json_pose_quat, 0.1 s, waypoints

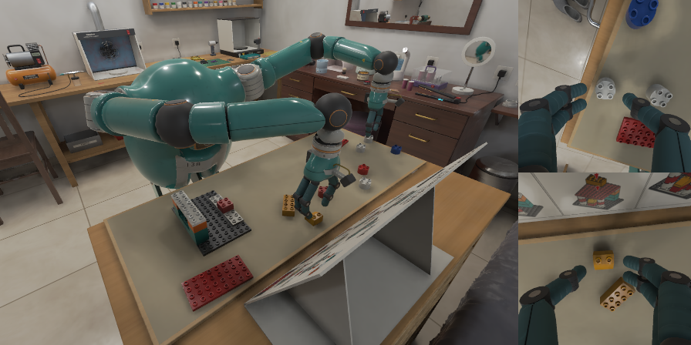R 582 68 908, -1 -5 -100, -5 -100 5, 48, tips 0 -33 146, 12 32 146, -12 32 147. L 422 545 909, -1 3 -100, 34 -94 -3, 46, tips 0 32 145, 12 -31 146, -12 -31 146. Base. Camera 886 -332 1334, -66 50 -56, 62 79 -2
{"right": {"position": [0.582, 0.068, 0.908], "rotation": [0.023, 0.999, -0.027, -0.003], "gripper": 0.048, "thumb": [0.000, -0.033, 0.146], "index": [0.012, 0.032, 0.146], "middle": [-0.012, 0.032, 0.147]}, "left": {"position": [0.422, 0.545, 0.909], "rotation": [0.016, -0.985, -0.170, 0.001], "gripper": 0.046, "thumb": [0.000, 0.032, 0.145], "index": [0.012, -0.031, 0.146], "middle": [-0.012, -0.031, 0.146]}, "base": [0.000, 0.000, 0.000]}

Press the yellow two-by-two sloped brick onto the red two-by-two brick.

{"right": {"position": [0.582, 0.068, 0.880], "gripper": 0.031, "thumb": [0.000, -0.023, 0.146], "index": [0.012, 0.023, 0.147], "middle": [-0.012, 0.024, 0.147]}, "left": {"position": [0.423, 0.545, 0.909], "rotation": [0.011, -0.985, -0.174, -0.001], "gripper": 0.047, "thumb": [0.000, 0.032, 0.146], "index": [0.012, -0.031, 0.147], "middle": [-0.012, -0.032, 0.147]}}
